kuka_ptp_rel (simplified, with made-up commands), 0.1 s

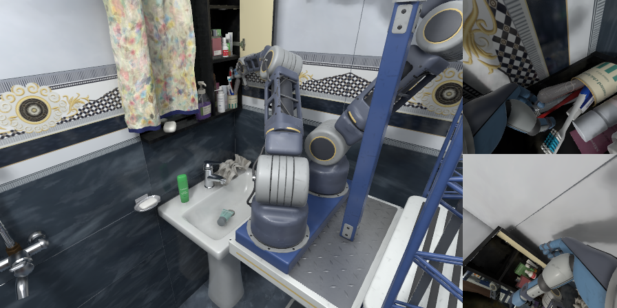R joints -4 -39 -29 98 2 38 82, 446 -339 1690, 93 36 -1, 34 -90 -25, 81, tips 13 -10 103, 18 89 104, 3 90 105, -11 90 102. L joints -59 50 -32 58 39 6 -86, 811 -380 1315, 89 9 -45, -13 99 -6, 14, tips 13 -21 105, 12 -58 106, 6 -37 59, -8 -34 54. Torso joints 694. Camera -48 578 1572, 60 -65 -47, -75 -67 -2

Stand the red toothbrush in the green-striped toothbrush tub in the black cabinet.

L: GRIP(13.7)
